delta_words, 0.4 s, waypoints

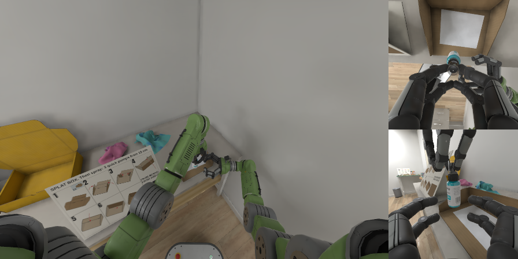R 55 678 399, -100 0 5, 5 0 100, 52, tips 19 -34 134, 18 34 134, -18 34 134, -18 -34 134. L 13 599 387, 0 100 0, 85 0 52, 13, tips 19 14 145, 18 -15 146, -18 -3 145, -18 6 145. Base. Camera 782, 0 70 72, 100 0 0

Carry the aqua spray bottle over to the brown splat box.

R left 1 tipaway 0t500500500i500501500m500500500r500500501 L right 2 down 2 near 2 tipaway 0 close 13t499468480i500545467m500542464r500457464 B500500500
